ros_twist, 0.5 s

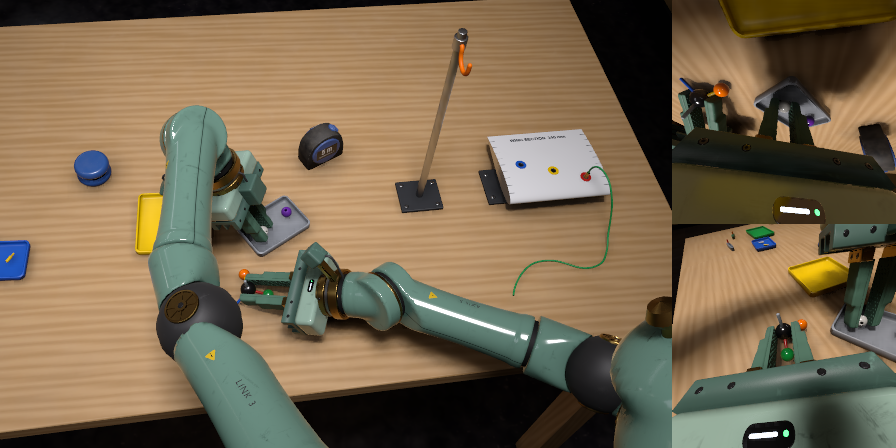R 522 337 19, 31 86 -40, 95 -28 13, 21. L 628 321 21, -12 -41 -90, 95 -32 2, 16. Camera 18 312 962, 54 -9 -83, -8 -99 6

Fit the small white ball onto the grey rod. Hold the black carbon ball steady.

right_twist: {linear: {x: -0.002, y: -0.013, z: 0.038}, angular: {x: 0.01, y: 0.04, z: -0.02}}
right_gripper: {position: 0.000}
left_twist: {linear: {x: -0.008, y: -0.002, z: 0.081}, angular: {x: -0.14, y: -0.30, z: -0.21}}
left_gripper: {position: 0.000}
